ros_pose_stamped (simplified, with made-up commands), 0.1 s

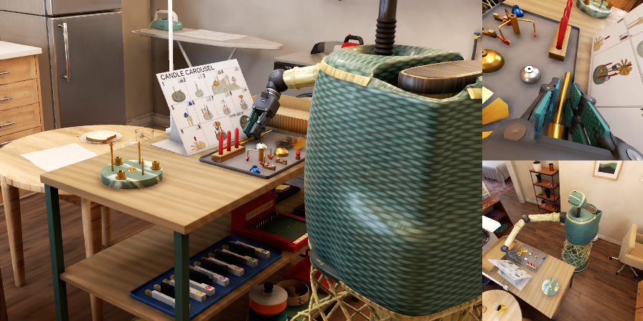R 853 -292 45, -17 69 -70, 97 24 0, 22. Base. Camera -851 1112 708, 74 -59 -33, -62 -79 2
pose: {position: {x: 0.8533, y: -0.2925, z: 0.0451}, orientation: {x: -0.568, y: -0.727, z: -0.237, w: 0.303}}
gripper: {position: 0.0216}
base: {forward: 0.0000, left: 0.0000, turn_left: 0.000}

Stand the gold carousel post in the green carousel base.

pose: {position: {x: 0.8504, y: -0.2928, z: 0.0445}, orientation: {x: -0.568, y: -0.727, z: -0.237, w: 0.303}}
